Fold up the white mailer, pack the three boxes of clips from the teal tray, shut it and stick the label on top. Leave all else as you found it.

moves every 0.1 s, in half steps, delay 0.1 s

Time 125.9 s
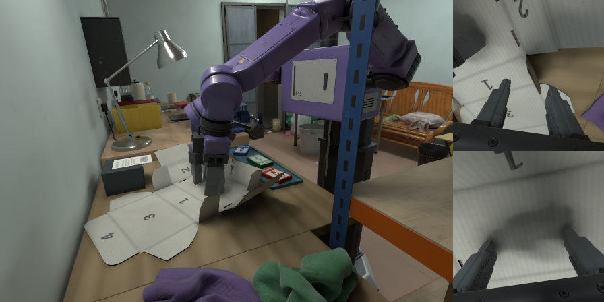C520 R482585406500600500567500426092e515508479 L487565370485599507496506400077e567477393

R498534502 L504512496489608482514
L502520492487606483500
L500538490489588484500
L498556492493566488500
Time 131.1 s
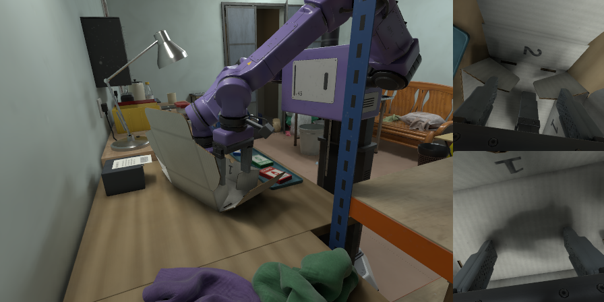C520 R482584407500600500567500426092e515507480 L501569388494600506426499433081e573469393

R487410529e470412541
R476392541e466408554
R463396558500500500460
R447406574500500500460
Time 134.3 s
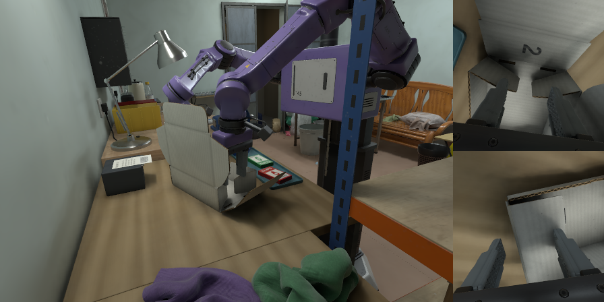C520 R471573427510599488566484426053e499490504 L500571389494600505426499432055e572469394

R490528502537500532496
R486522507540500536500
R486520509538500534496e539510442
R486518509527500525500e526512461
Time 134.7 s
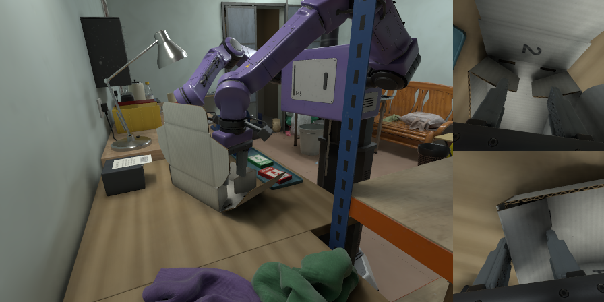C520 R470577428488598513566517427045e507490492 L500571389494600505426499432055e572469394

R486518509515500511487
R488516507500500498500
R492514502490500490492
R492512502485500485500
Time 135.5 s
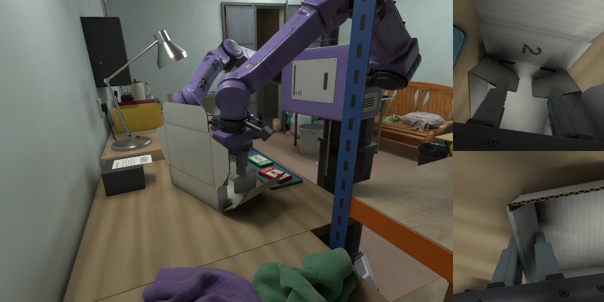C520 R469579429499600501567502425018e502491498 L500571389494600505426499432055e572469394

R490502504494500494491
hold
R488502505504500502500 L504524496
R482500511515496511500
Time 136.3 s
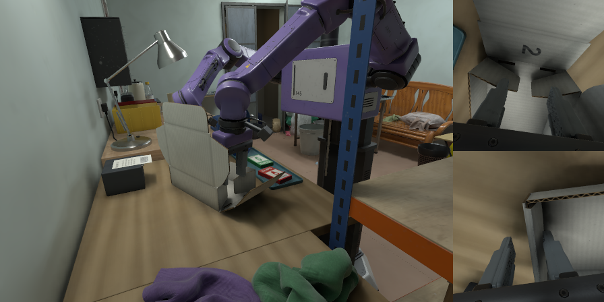C520 R465577432484598512575520437058e505489494 L500571389494600505426499433054e572469394

R473470485540418554527
R481472475534410549500
R491480468526404539506
R497486468521402527500e509458518
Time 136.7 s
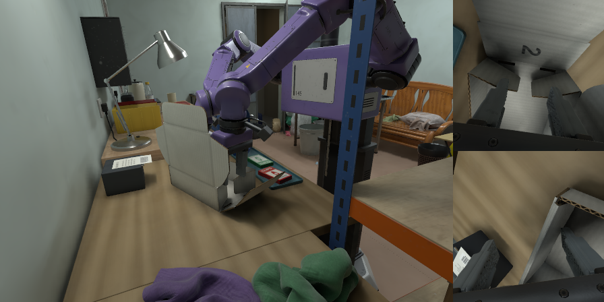C520 R462572428449585513584553486092e512483490 L500571389494600505426499433054e572469394

R503496470517404515500e492466534
R507502476514414507500e480478541
R505506484512428501497
R502516494512452497500
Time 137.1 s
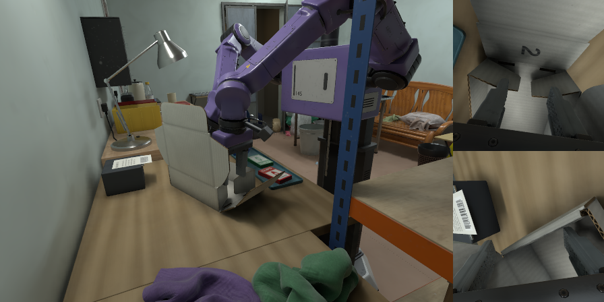C520 R465571423442581490575558533091e510478495 L500571389494600505426499433053e572469394

R494526504512474493495
R488534509510490492500
R484536511508498494500
R484532509
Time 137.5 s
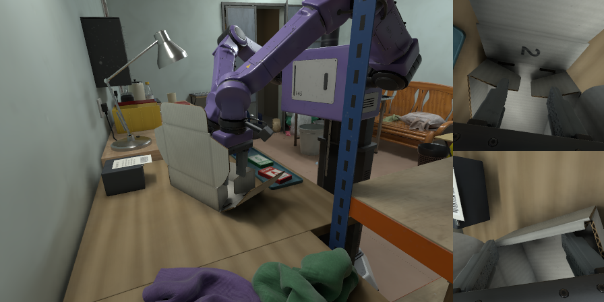C520 R465574423447584487573553543086e508480497 L500571389493600505426499433053e572469394

R486534509
R486534509504502496497
hold
R488534511506502492500
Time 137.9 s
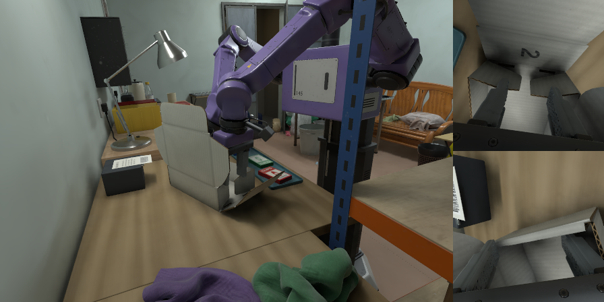C520 R465574423445582486571555543085e508480496 L501571389494600505426499432054e572470394

hold
hold
hold
L500524498500502496500
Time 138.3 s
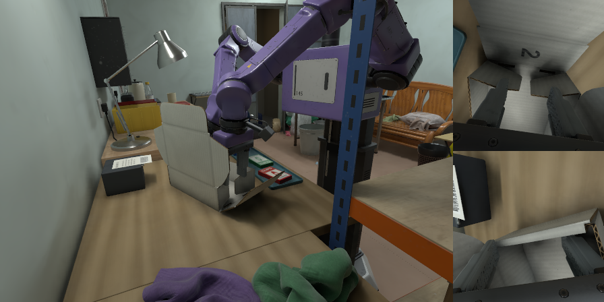C520 R465575423444582486570556544085e508480496 L501571389494600505426499432054e572470394

hold
R486524509504512490500
R478506507500530490500
R474492507496542492500
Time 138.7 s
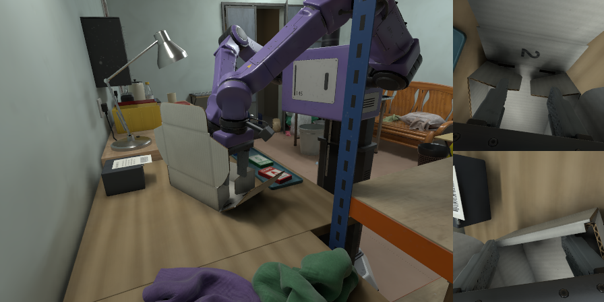C520 R464574423444582488572556541084e509480496 L501571389494600505426499433054e572469394

R478482507494534498500e508496492
R488478501496510504506e504488502
R500484492502478506500
R504502490508460502504
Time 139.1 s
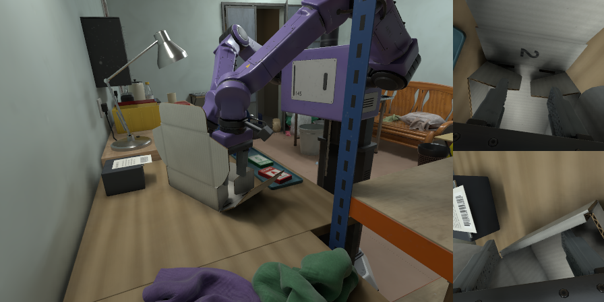C520 R462571424442581491575558532090e510479495 L500571389494600505426499433054e572469394

R502524494510466492500
R494534502509482488494
R490538504
R488534507
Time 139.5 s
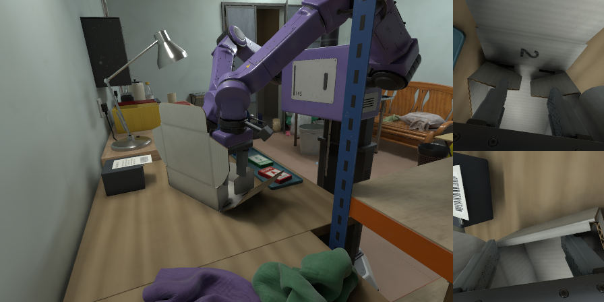C520 R463574423448584486572552546084e507481498 L500571389494600505426499433054e572469394

R490534506
R490536506
R488534509
R490532506
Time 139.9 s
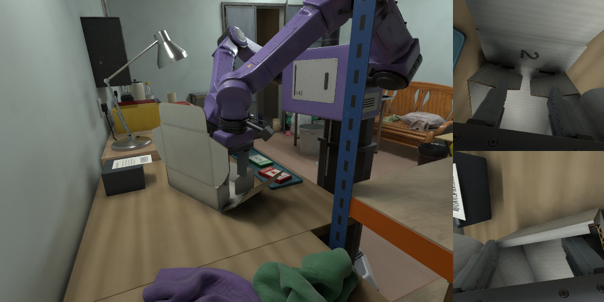C520 R463575423445582484570555545085e507481497 L501571389494600505426499433055e572469394

R492532504
R494530502
hold
hold
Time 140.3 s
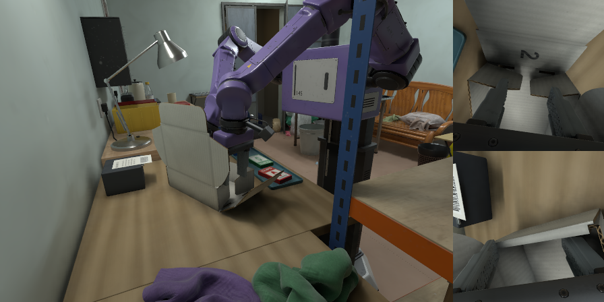C520 R463575423445582485570556545085e508481496 L501571389494600505426499433054e572469394

R496516496506500490500
R496504494504502490500
R494494494499518488500e494508502
R488490501495540488500
R483492513493568484500
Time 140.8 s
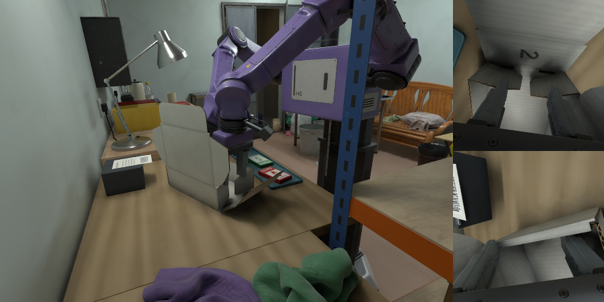C520 R463574422447584488574553541084e508482496 L500571389494600505426499433054e572469394

R483498523489588480500 L504520498
R489512531487604471500e499538478 L506500500
R497522532482610463486e487548489 L512476501502496496500
R511528526478608453500e478550505 L522450497502474496500
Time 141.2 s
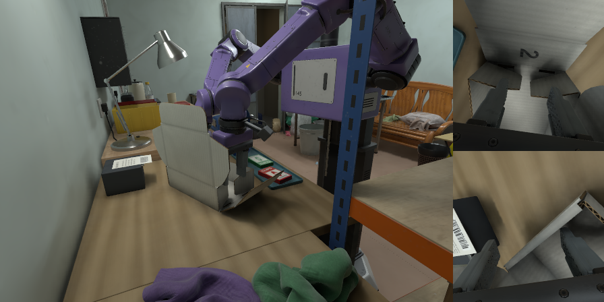C520 R460574427457590508590543492083e508487492 L501570389495600505426499433055e573468394

R523528519472602449460e471544517 L532430491500448496460
R532522507468584451500 L543432480500424496460
R530518495468562457469 L549448472500410494460
R520510491477536473500 L548464462500402494479
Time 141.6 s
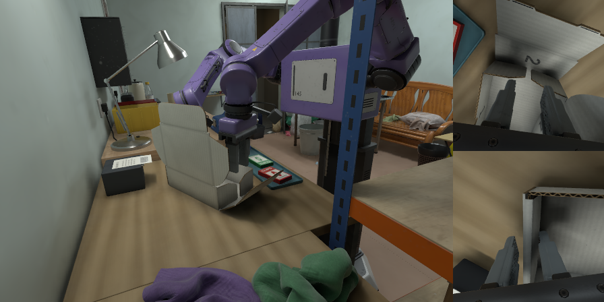C520 R464578429491599507577512437018e503493496 L507560387495600504451501413011e579459398

L550474456500398494500
L552482450500398494500
R502508500500500498500 L555488441500398494500
L555496437500398494500
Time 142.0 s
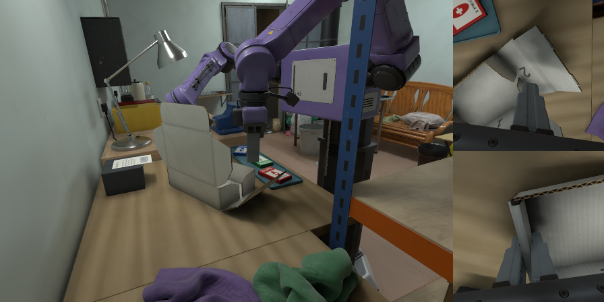C520 R466579428500600500570500429014e502493498 L515555379497600501510501400000e583454404

L555508435500402496500
L548538444500416496500
L538568456500436496500
L523582473500462496500
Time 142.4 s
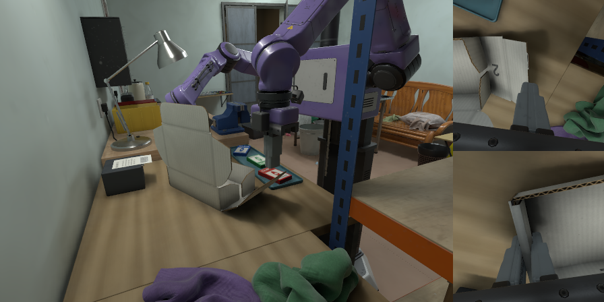C520 R466579428500600500570499428013e502494498 L525558368499600500561501421000e581454405

L507576488500482498500
L500550496
L498526500
R500506498 L500508500
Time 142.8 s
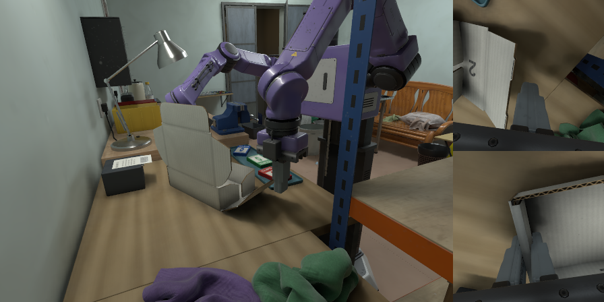C520 R466579428500600500570499428013e502493498 L526569366500600500571500429000e577459402

hold
hold
hold
hold
L500500500
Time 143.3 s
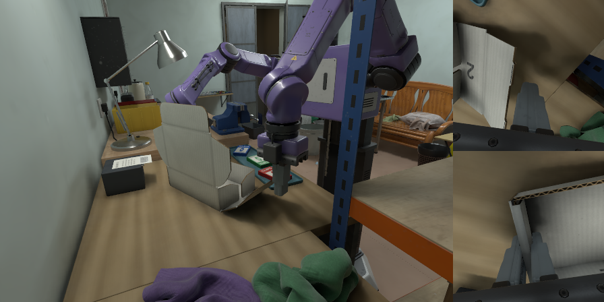C520 R466579428500600500570499428013e502494498 L527570366500600500570500429000e577459402

L502498500
L502498502
L502498500
hold
hold
